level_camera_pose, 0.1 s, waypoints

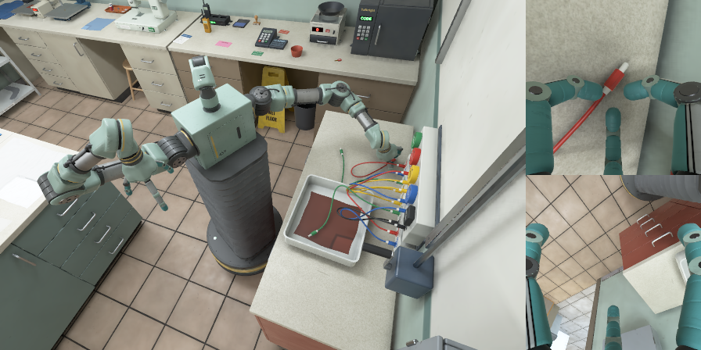R -398 691 495, 0 100 0, 100 0 8, 142, tips 0 -82 147, 71 41 147, -71 41 147. L 556 1104 901, 51 84 19, 79 -55 29, 27, tips 0 21 133, 18 -11 132, -19 -11 132. Base. Camera 1132, -6 79 61, 100 8 0
R401673374500600500600500508142t500500500i500500500m500500500 L639776475551584519579445529027t500500500i500500500m500500500 B500500500

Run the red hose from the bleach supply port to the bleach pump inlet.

R401673374500600501600500508142 L639779475551584520578445530027
